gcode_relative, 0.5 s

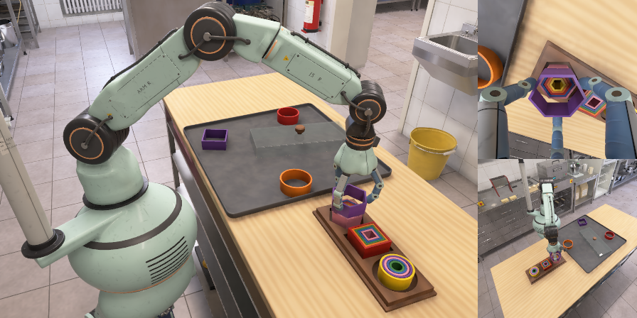R -506 -374 90, 0 0 -100, -89 46 0, 74, tips 0 -45 146, 39 23 147, -39 23 147. Base. Camera -838 340 705, 58 -59 -56, -72 -70 -1

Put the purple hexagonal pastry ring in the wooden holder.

G91 G1 X-0.9 Y-1.5 Z-14.1 A0.5 B-0.5 C0.0 S59.9
